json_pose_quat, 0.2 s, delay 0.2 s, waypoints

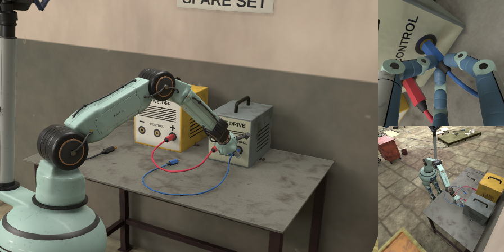R 773 -123 81, 75 11 -65, -65 -8 -76, 12, tips 0 -15 144, 13 5 145, -12 5 146. Camera -904 -1107 840, 77 56 -32, 59 -80 2
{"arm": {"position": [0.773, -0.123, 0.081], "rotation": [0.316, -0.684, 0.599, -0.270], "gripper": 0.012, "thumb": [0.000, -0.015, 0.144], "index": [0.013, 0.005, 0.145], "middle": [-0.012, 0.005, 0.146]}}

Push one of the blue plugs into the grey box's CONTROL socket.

{"arm": {"rotation": [0.315, -0.684, 0.600, -0.269], "gripper": 0.023, "thumb": [0.000, -0.023, 0.145], "index": [0.020, 0.009, 0.146], "middle": [-0.019, 0.010, 0.147]}}
